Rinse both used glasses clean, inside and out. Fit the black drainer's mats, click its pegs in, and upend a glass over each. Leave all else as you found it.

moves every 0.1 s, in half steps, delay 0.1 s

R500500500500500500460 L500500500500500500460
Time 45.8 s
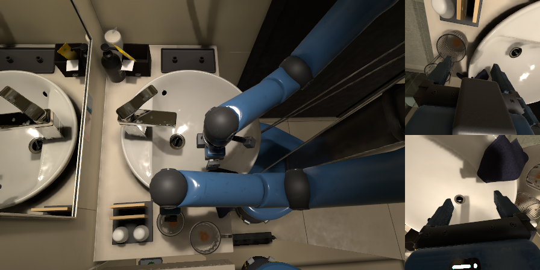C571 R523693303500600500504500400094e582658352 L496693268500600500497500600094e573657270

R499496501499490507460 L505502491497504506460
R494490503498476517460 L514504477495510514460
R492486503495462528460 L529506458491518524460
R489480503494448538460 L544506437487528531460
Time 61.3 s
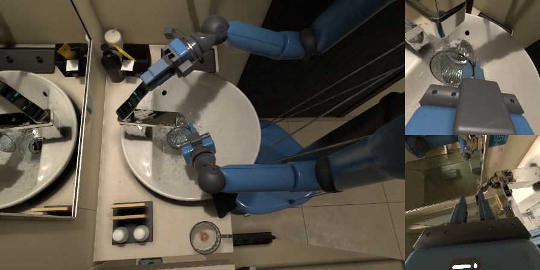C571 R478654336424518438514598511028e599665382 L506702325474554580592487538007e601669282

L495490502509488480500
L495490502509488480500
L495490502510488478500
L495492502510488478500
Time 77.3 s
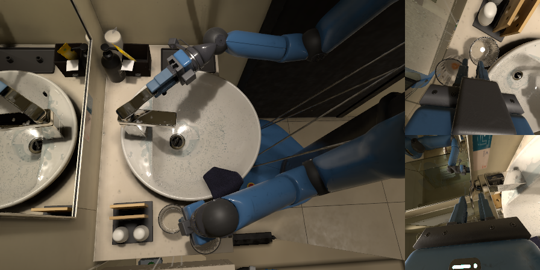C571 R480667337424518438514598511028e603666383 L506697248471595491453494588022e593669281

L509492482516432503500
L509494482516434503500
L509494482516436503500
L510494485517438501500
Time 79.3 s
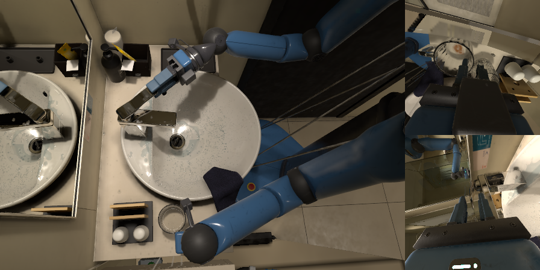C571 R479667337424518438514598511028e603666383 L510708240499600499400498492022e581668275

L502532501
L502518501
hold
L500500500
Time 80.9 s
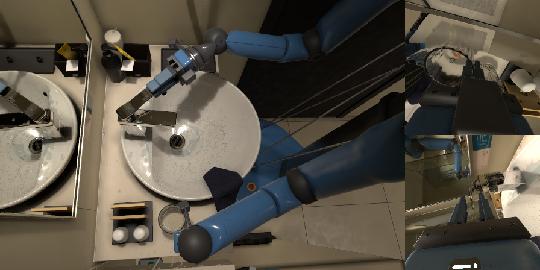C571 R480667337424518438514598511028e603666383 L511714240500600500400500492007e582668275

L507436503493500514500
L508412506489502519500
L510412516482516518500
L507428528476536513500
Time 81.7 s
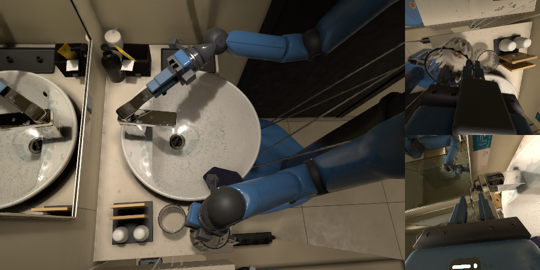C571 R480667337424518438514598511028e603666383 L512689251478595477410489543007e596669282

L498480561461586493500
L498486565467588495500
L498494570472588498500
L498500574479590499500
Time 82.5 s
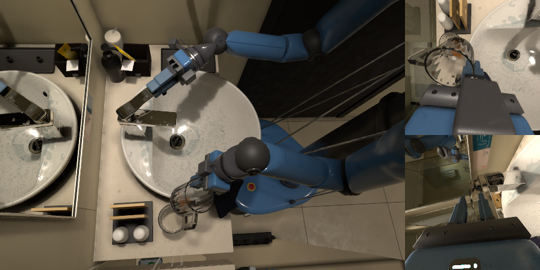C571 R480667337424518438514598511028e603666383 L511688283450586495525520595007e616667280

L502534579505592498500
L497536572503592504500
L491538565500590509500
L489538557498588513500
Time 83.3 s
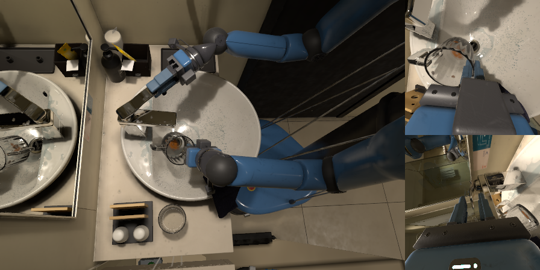C571 R480667337424518438514598511028e603666383 L508704309474584547596529502007e603669282

L473538525491578529500
L472538522492576531500
R498490499 L474532517493566530500
R497474496 L481522511496548522500
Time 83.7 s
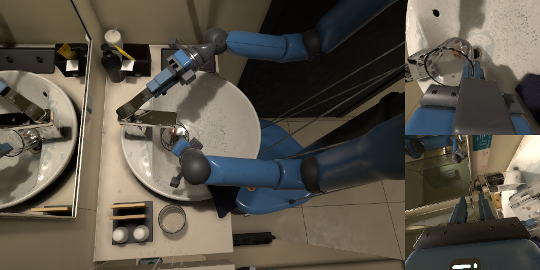C571 R480667337424518438514598511028e603666383 L503714315488584554571545446007e590669282

R496460494 L490512506498528514500
R496454494 L497504501
R494450495 L501498498501502503500
R495456496
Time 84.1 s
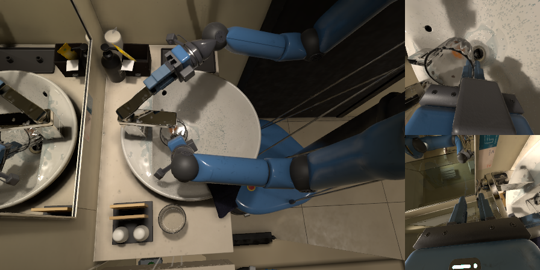C571 R478659336424518438514598511029e600665382 L500718317492584553550550429007e585668282

R499468497
R501486498
hold
hold
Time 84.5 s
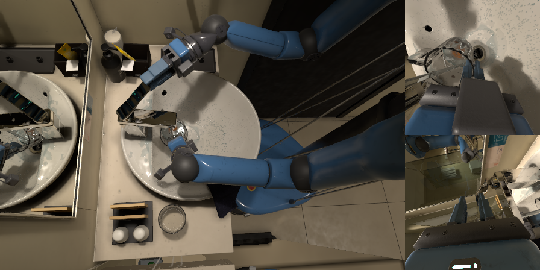C571 R477654336424518438514598511029e599665382 L500718317492584554550550429007e585668282

hold
hold
hold
hold
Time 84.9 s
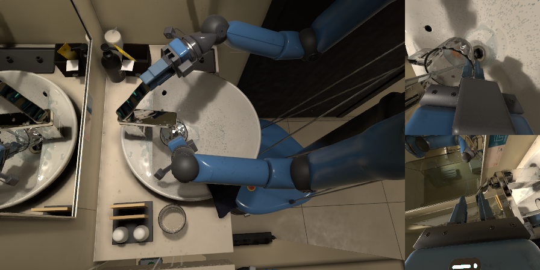C571 R477654336424518438514598511029e599665382 L500718317492584554550550429007e585668282

hold
hold
hold
hold
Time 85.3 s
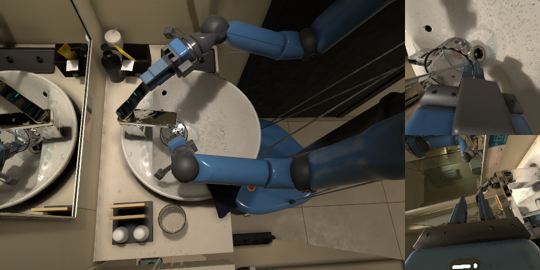C571 R477654336424518438514598511029e599665382 L500718317492584554550550429007e585668282

L504494502505496503500
L508490506514488507500
L514488507520480509500
L516486508523476511500
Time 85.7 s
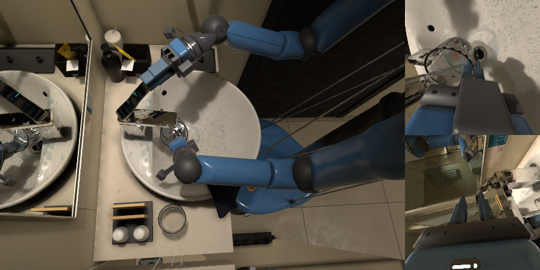C571 R477654336424518438514598511028e599665382 L501717318486580558553556436007e591669282

L516486508526476510500
L516486508526476510500
L514486507523476511500
L513486506520480509500
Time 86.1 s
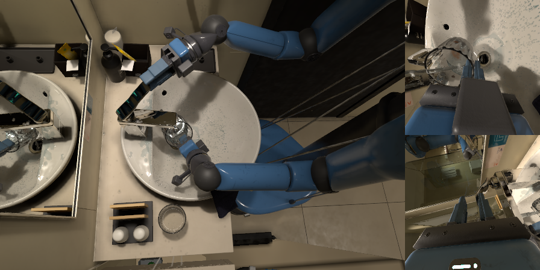C571 R477654336424518438514598511029e599665382 L504714319468567567558570458007e604669282

L510490502514486507500
L506494501
L502496501
hold
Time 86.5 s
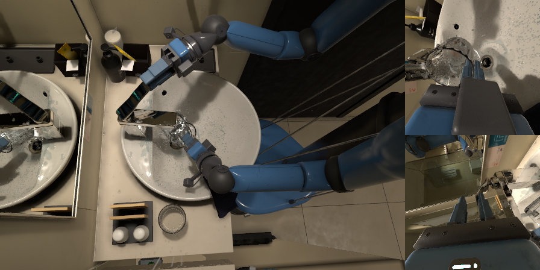C571 R477654336424518438514598511029e599665382 L506713320460560569559575469007e609668282

hold
hold
L506494505506490492500
L509490509513480482500
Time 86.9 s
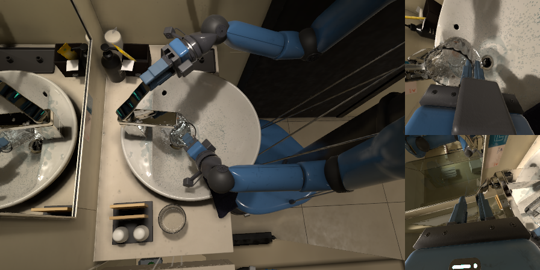C571 R477654336424518438514598511028e599665382 L506713320460560569559575469007e609668282

L510486511517476477500
L509484513518474475500
L511486514517474473500
L509484513517474473500
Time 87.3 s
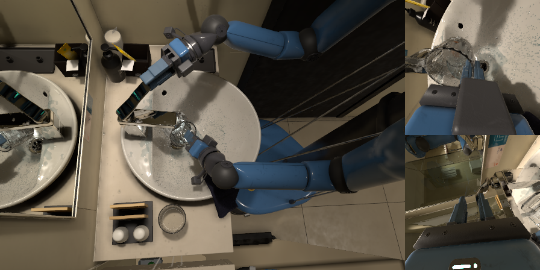C571 R477654336424518438514598511028e599665382 L508711323458560568577563491007e612667281

L507482514519472474500
L507482514518472475500
L507482514517474475500
L505480513519474474500
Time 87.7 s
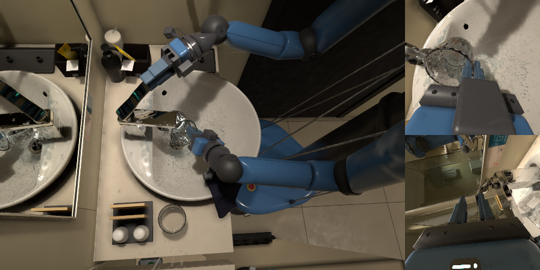C571 R477654336424518438514598511028e599665382 L509708326457561567588545516007e614667280

L503482512519472474500
L500482513518472475500
L500480513518474475500
L500480513518474475500
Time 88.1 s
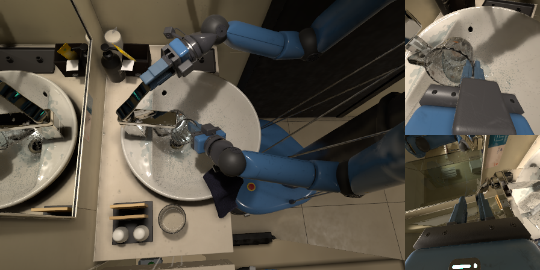C571 R477654336424518438514598511028e599665382 L510704329456561566589522540007e615667279

L498480513518474475500
L498482510517474477500
L497484505516480481500
L497490501514484485500
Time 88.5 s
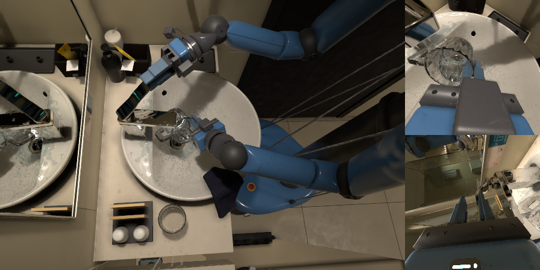C571 R477654336424518438514598511028e599665382 L509701331455561565581498558007e614667278

L496492500513486486500
L496492500513488486500
L496492498513488486500
L496492498513488486500
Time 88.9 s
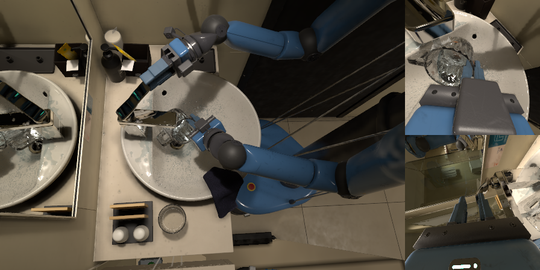C571 R477654336424518438514598511028e599665382 L508700331456560567574482565007e613667279

L494492499513488486500
L494492499513488486500
L494494499513488486500
L494494499511488485500
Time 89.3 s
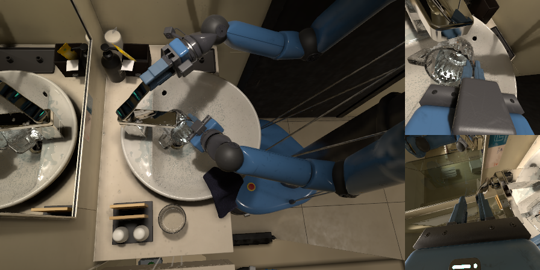C571 R477654336424518438514598511028e599665382 L507699331457559568566469569007e611667279

L494492499511488485500
L495492497513488486500
L493494497513488486500
L493494497512488484500
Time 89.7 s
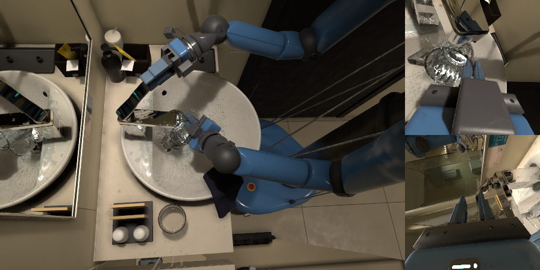C571 R477654336424518438514598511028e599665382 L505698331457557570553453571007e609668280

L493492497512488484500
L493492497511488485500
L493494497511490485500
L493494497514490485500
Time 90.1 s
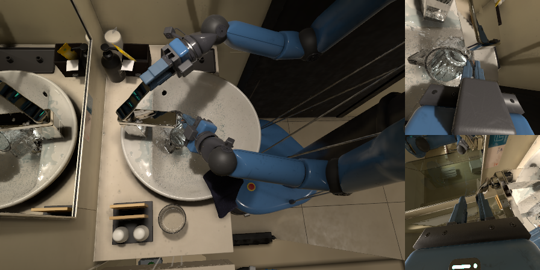C571 R477654336424518438514598511028e599665382 L504697330458557571541442570007e608668280

L492494494514488485500
L492494494512488484500
L494494495510488483500
L494494495512490484500
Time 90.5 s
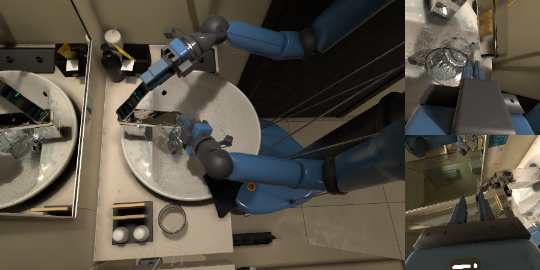C571 R477654336424518438514598511028e599665382 L501696329460555573524429566007e605669281

L492494494512490484500
L491496496512488484500
L491498496510488483500
L492498494509490480500
